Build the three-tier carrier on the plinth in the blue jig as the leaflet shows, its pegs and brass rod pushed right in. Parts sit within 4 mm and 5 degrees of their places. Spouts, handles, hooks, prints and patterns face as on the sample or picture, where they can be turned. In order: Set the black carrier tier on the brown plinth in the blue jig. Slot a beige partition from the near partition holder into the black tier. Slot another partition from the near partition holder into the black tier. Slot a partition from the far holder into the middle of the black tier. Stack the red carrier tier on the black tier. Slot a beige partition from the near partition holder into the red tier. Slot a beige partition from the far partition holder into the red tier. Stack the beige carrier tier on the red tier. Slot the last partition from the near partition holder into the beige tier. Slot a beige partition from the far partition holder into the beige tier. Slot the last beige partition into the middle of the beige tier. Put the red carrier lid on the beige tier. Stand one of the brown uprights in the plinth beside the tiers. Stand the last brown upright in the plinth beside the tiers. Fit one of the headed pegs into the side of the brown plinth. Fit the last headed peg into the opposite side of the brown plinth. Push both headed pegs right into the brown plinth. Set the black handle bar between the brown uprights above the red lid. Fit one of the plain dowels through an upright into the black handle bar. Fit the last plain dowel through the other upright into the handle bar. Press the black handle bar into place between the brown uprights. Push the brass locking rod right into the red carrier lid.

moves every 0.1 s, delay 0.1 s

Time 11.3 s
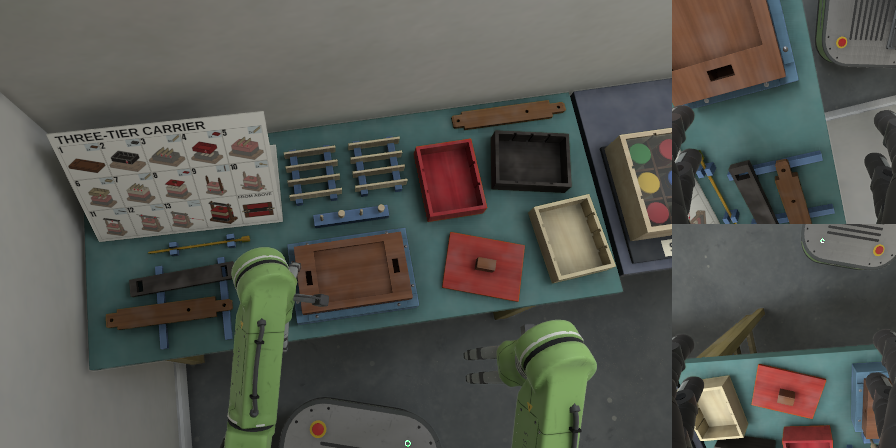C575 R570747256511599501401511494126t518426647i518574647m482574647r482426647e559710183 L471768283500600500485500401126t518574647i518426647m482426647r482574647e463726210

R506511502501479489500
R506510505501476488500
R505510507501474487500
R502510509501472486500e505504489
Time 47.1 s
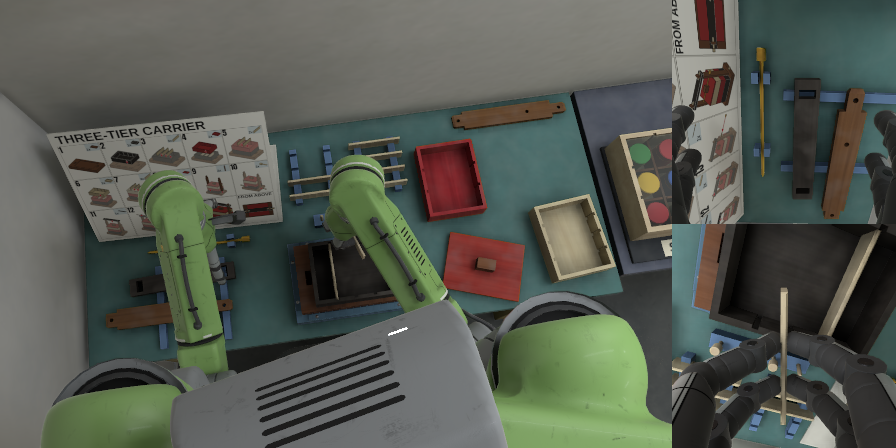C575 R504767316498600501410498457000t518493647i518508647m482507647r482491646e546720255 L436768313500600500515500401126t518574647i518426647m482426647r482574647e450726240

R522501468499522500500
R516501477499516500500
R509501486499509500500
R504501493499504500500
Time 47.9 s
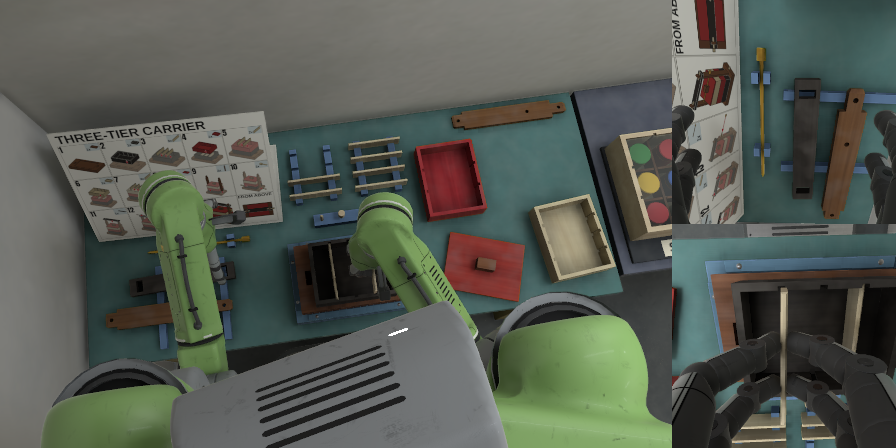C575 R513768303498600500401498486000t518493647i518508647m482507647r482491646e555717240 L436768313500600500515500401126t518574647i518426647m482426647r482574647e450726240

hold
hold
R500503500500499500500
R499505500500498500500
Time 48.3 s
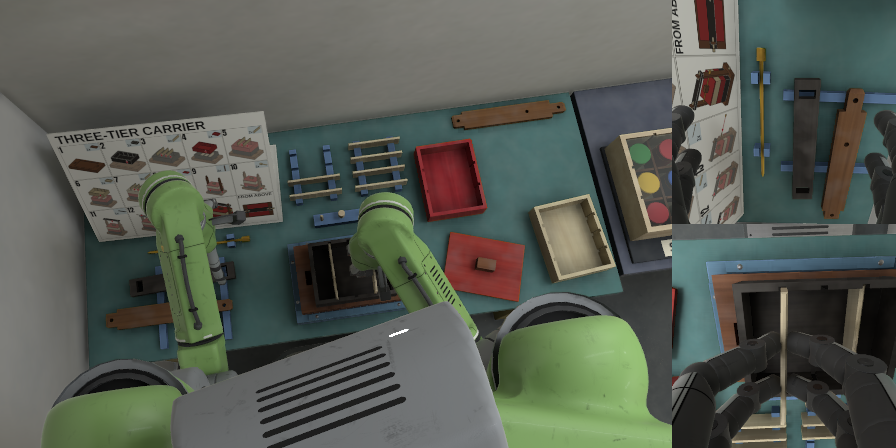C575 R513768303498600500401498486000t518493647i518508647m482507647r482491646e555717240 L436768313500600500515500401126t518574647i518426647m482426647r482574647e450726240

R499507500500497500500
R499508500
R500511499501499500500
R501512499501499499500
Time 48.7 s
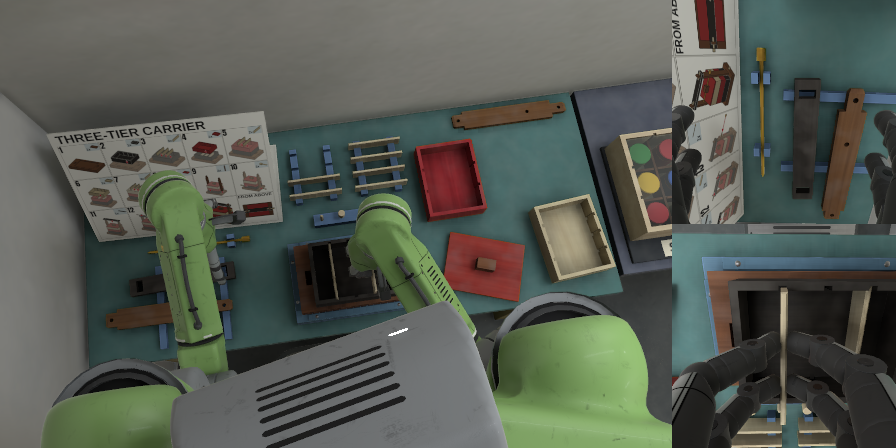C575 R513771304498600500401498483000t518493647i518508647m482507647r482491646e555719240 L436768313500600500515500401126t518574647i518426647m482426647r482574647e450726240

R500512499501500497500
R499512499501500494500
R499511499501500489500
R499508499502500486500
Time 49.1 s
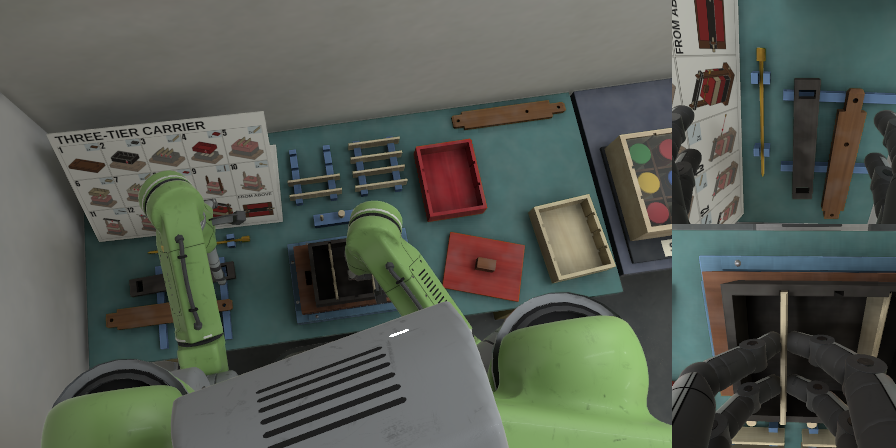C575 R513777303505600501402505483000t518493647i518508647m482507647r482491646e555721241 L436768313500600500515500401126t518574647i518426647m482426647r482574647e450726240

R498507499502500486500
R498507499502500486500
R499506499502500488500
R499505499502500491500i500485493m500487494r500515493
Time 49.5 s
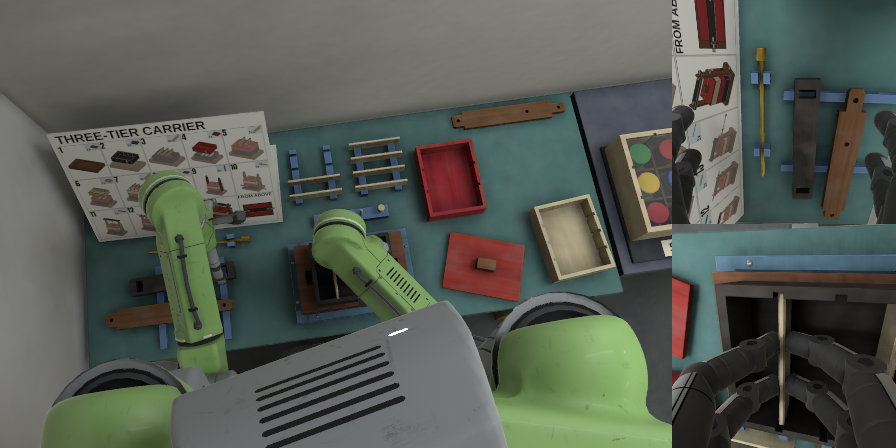C575 R512780304526597504405526483000t518492647i518508646m482506646r482491646e552721247 L436768313500600500515500401126t518574647i518426647m482426647r482574647e450726240

R500503499501500495500
R501502499500500498500
hold
hold
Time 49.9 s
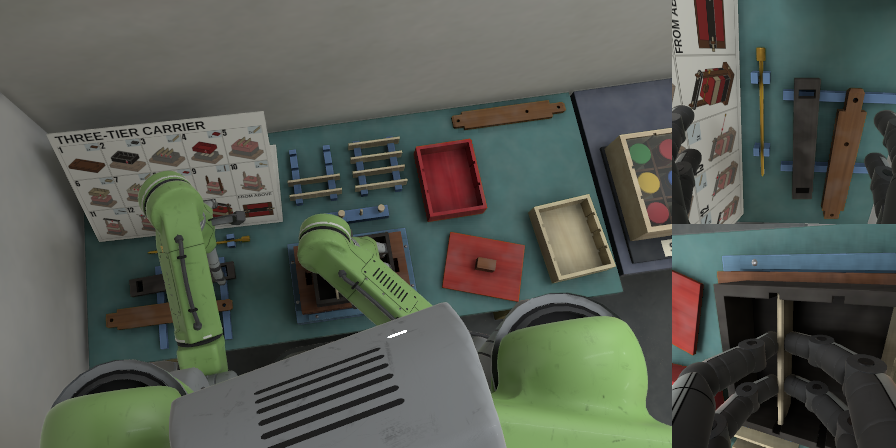C575 R512780304532594505407533484000t518492647i518507646m482506646r482490646e550720249 L436768313500600500515500401126t518574647i518426647m482426647r482574647e450726240

hold
R500500500
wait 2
R501500499
Rt500512494i500487494m500489495r500516492
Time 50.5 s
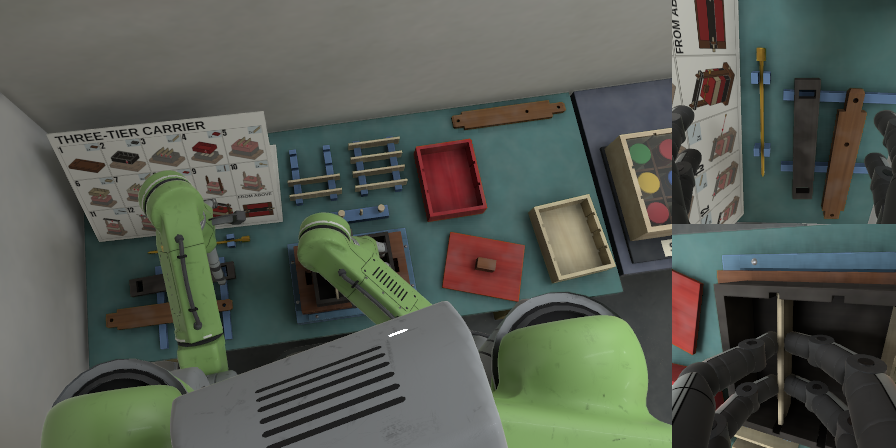C575 R512780304532595505407532484000t518492647i518507646m482506646r482490646e549720250 L436768313500600500515500401126t518574647i518426647m482426647r482574647e450726240

R500500499
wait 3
R501501499t500508497i500492497m500493498r500510496
R502501499t500501500i500498500m500499500r500502500
Rt500499500i500501500m500501500r500499500
R502501499500500500500t500499500i500501500m500501500r500499500
R502498499499500503500t500498499i500502499m500502499r500498499
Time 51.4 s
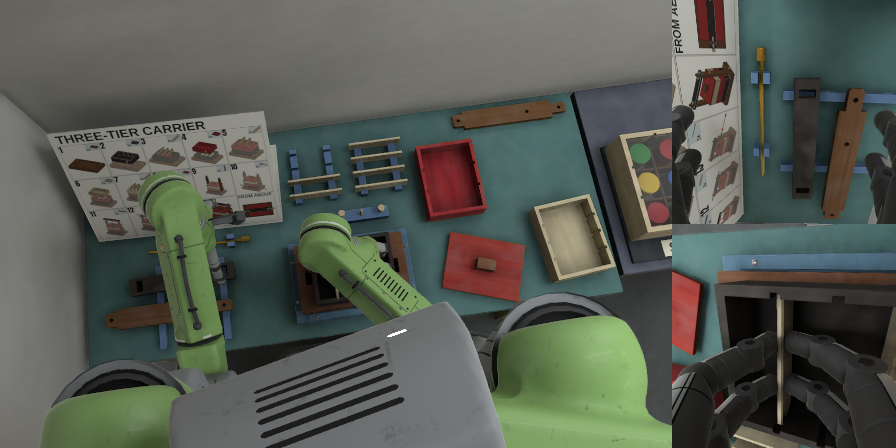C575 R512780304532595505407532484003t518490648i518508646m482507646r482488647e550720249 L436768313500600500515500401126t518574647i518426647m482426647r482574647e450726240

R502492499499500508500t500498499i500503500m500503500r500498499
R502483500498500516500t500496499i500505500m500506500r500496499
R503477502497499521500t500498499i500503500m500504500r500497500
R504478511497493519500t500496500i500505500m500506500r500496500
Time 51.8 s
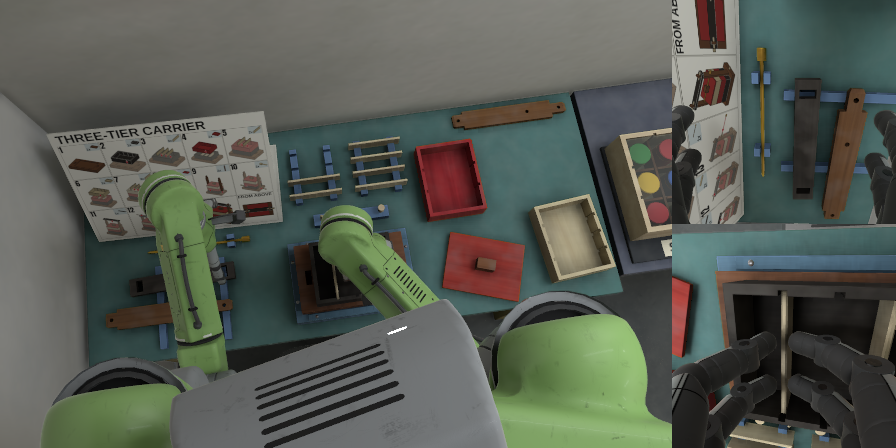C575 R513775304515599502403516483010t518487647i518512646m482511646r482486646e553720246 L436768313500600500515500401126t518574647i518426647m482426647r482574647e450726240

R504483521498486514500r500498500
R502490533499480507500r500499500
R502497542499476502500
R502500545500474499500
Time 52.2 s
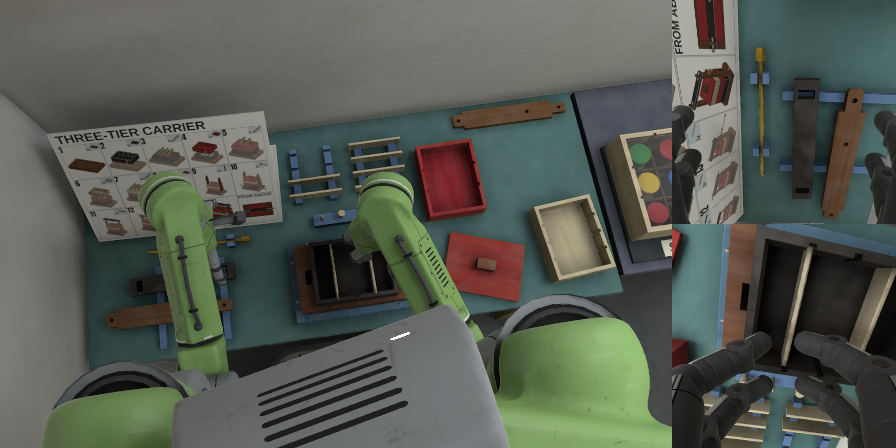C575 R514769314498600500408498460017t518484647i518516646m482516646r482483646e551720246 L436768312500600500515500401126t518574647i518426647m482426647r482574647e450726240

R502501544501474499500
R503504543501474499500
R503507542501473500500
R503510541502473500500
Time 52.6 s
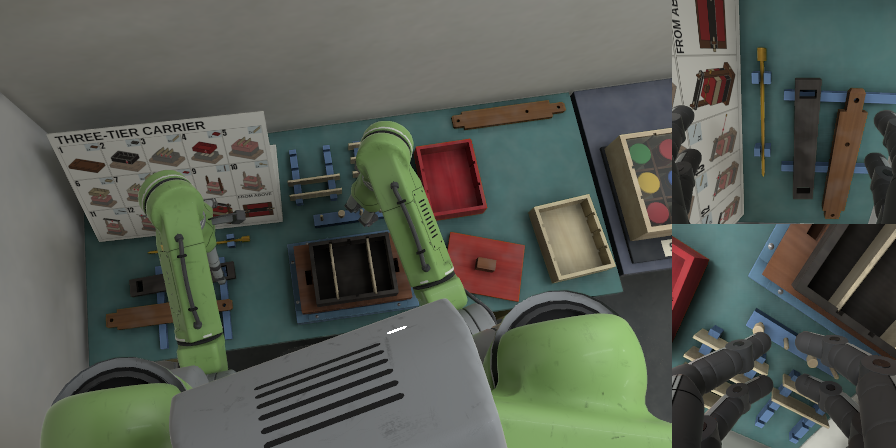C575 R515771334499600498430498428017t518484647i518516646m482516646r482483646e544722262 L436768313500600500515500401126t518574647i518426647m482426647r482574647e450726240

R503512541502473500500
R502514541501474499500
R502515540502474499500
R502516540502473500500
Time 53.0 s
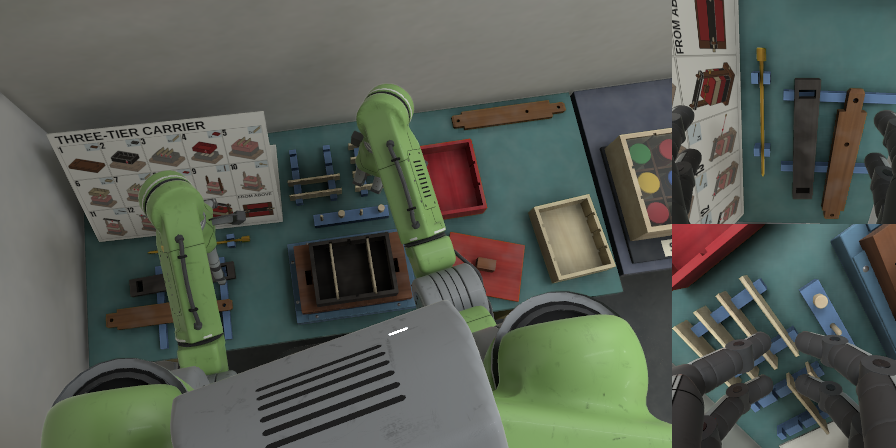C575 R516777352499600498463498407017t518483647i518516646m482516646r482483646e539723278 L436768313500600500515500401126t518574647i518426647m482426647r482574647e450726240

R502516539502473500500
R502514537502475500500
R501513533502478500500
R501510524501484499500
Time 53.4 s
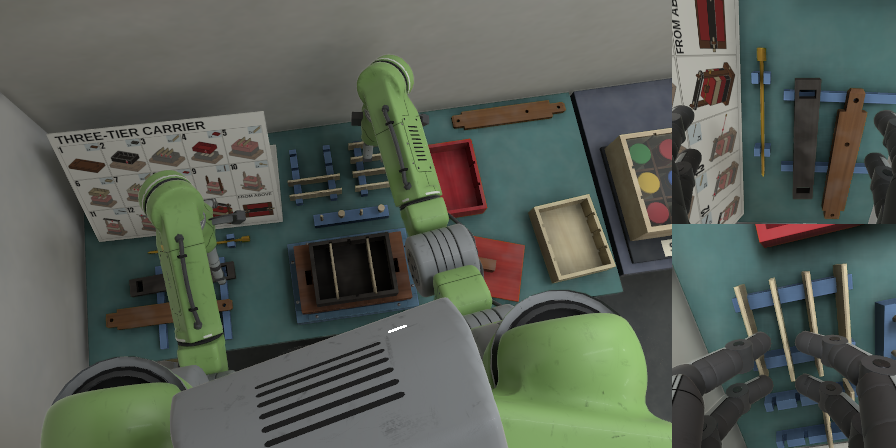C575 R517783369499600499501499400017t518483647i518516646m482516646r482483646e537721293 L436768313500600500515500401126t518574647i518426647m482426647r482574647e450726239

R501506514501490499500
R500502505
R500500500
R499499499501500500500
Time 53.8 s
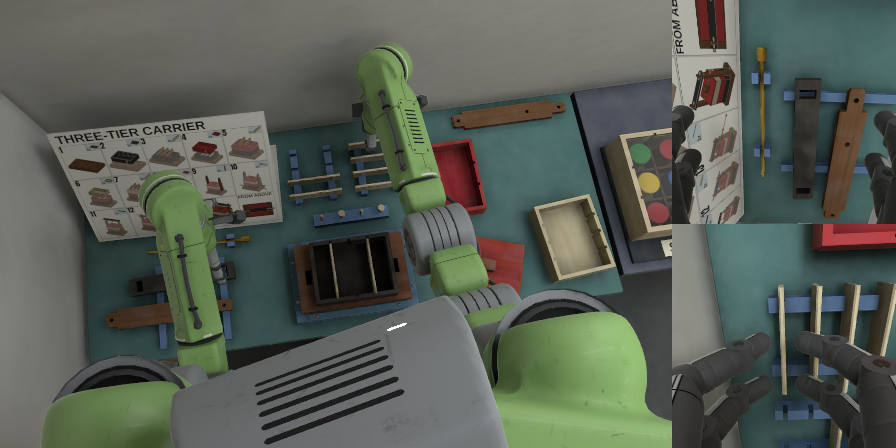C575 R517786375500600499514499401017t518483647i518516646m482516646r482483646e536718301 L436768313500600500515500401126t518574647i518426647m482426647r482574647e450726239

hold
R500501499
R500506499
R500512499
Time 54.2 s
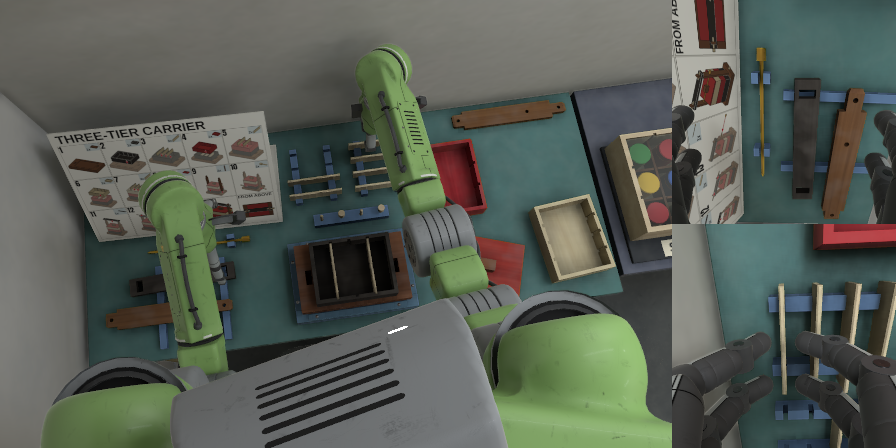C575 R517786375500600500514500401017t518483647i518516646m482516646r482483646e536718300 L436768313500600500515500401126t518574647i518426647m482426647r482574647e450726239

R500516499
R501518499
R500514499
R500508499t500503500i500498500m500498500r500502500
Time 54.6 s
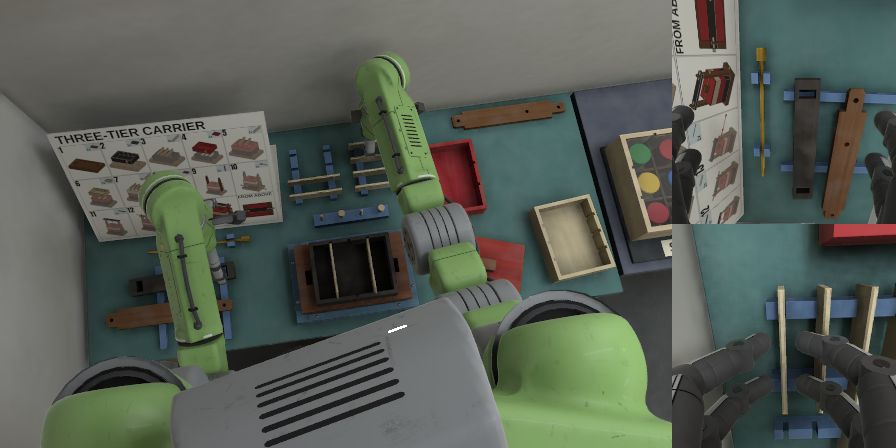C575 R517793375500600499514499401017t518483647i518516646m482516646r482483646e535719301 L436768313500600500515500401126t518574647i518426647m482426647r482574647e450726239

R500505498t500505500i500496500m500496500r500504500
Rt500505500
Rt500505500i500496500m500496500r500504500
Rt500505500i500496500m500496500r500504500
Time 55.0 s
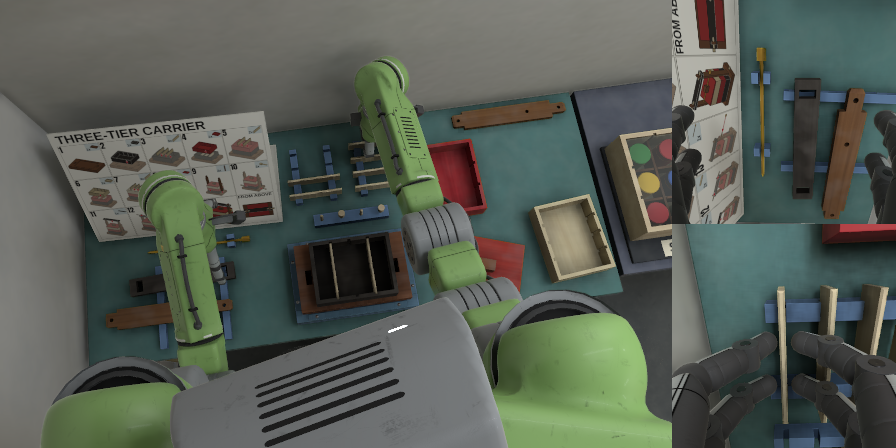C575 R517795375500600500514500401009t518488647i518513646m482513646r482487646e535719301 L436768313500600500515500401126t518574647i518426647m482426647r482574647e450726239

Rt500505500i500496500m500496500r500504500
Rt500505500i500496500m500496500r500504500
R501493499t500500499i500500501m500498500r500504500
R501485499t500500499i500501500m500501500r500504500
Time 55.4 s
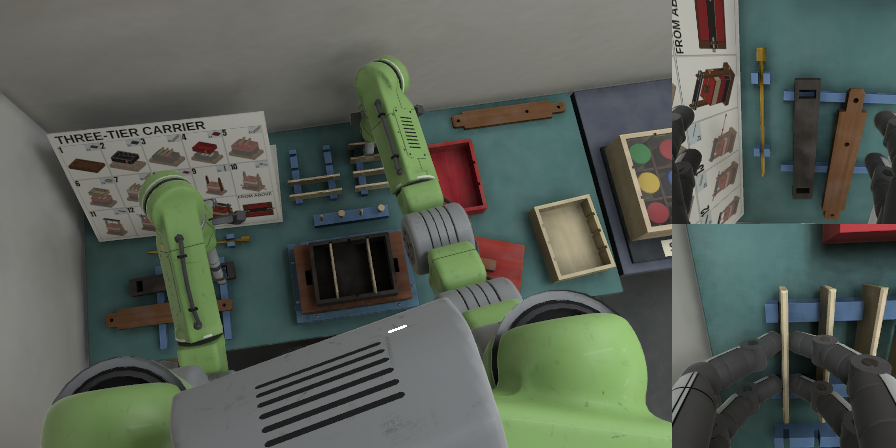C575 R517795375500600500514500401002t518492648i518510647m482510647r482491646e535719301 L436768313500600500515500401126t518574647i518426647m482426647r482574647e450726239

R500472498t500502499i500498499m500499499r500499500
R500463493500502500500t500507498i500492497m500493497r500505498
R501465481500511501500t500510497i500486495m500487495r500510495
R501472469500520501500t500512495i500483493m500484494r500515493e505509474
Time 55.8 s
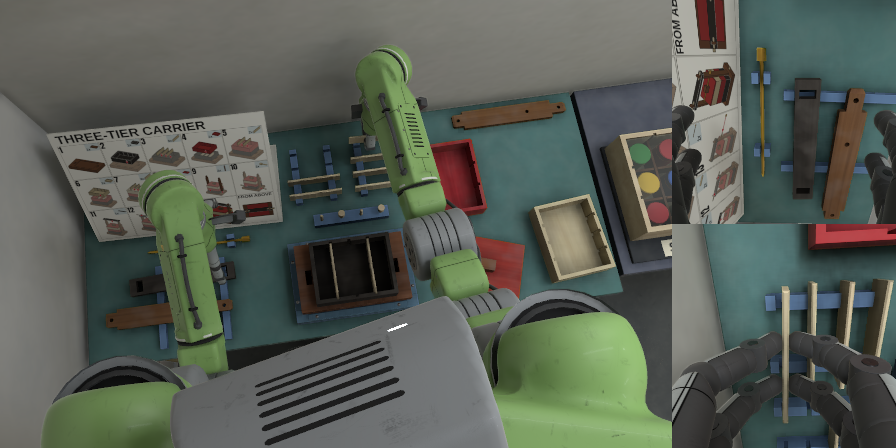C575 R517783374500600501511500401001t518493647i518510647m482509646r482492646e536719299 L436768313500600500515500401126t518574647i518426647m482426647r482574647e450726239

R502477461499525500500m500486494
R502479458499526500500i500484492
R501481457498525500500
R500482456498524501500
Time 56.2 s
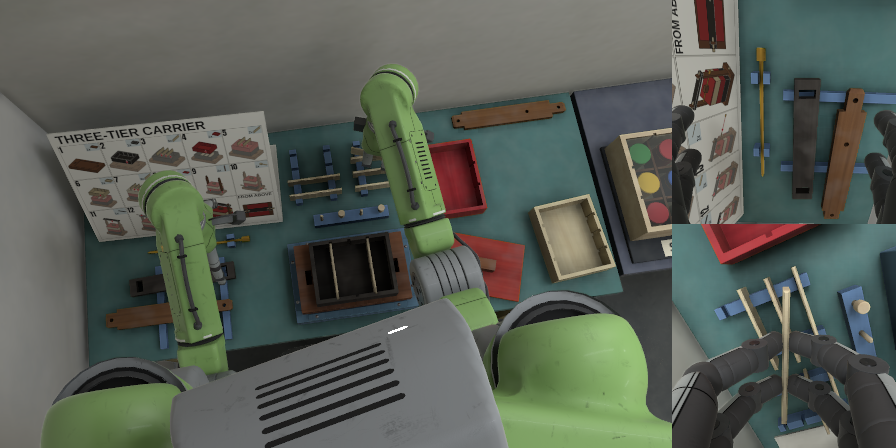C575 R518773357499600501475501403000t519494647i518509647m482508646r482492646e539722285 L436768313500600500515500401126t518574647i518426647m482426647r482574647e450726239

R498485457498525501500
R495489457498526500500
R492494458498527500500
R489498459499528500500
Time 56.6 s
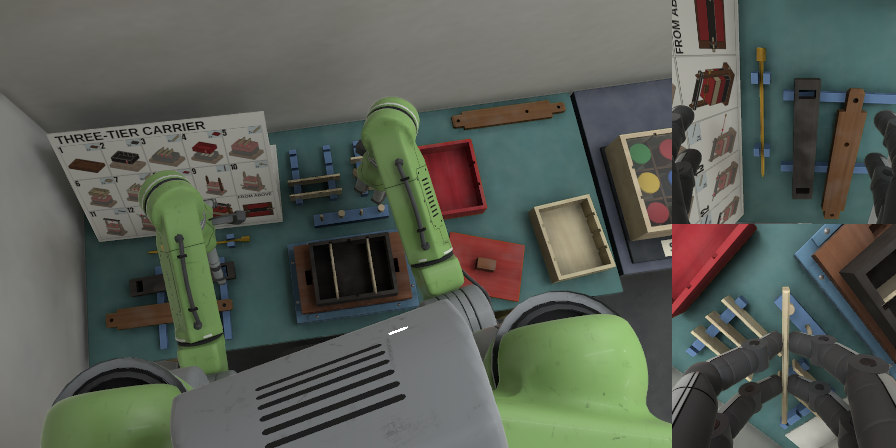C575 R516767339499600500441500419000t519494647i518509647m482508646r482492646e542722270 L436768313500600500515500401126t518574647i518426647m482426647r482574647e450726240

R487501458499527501500
R486502457498526501500
R486502456498526501500
R486501457499526500500
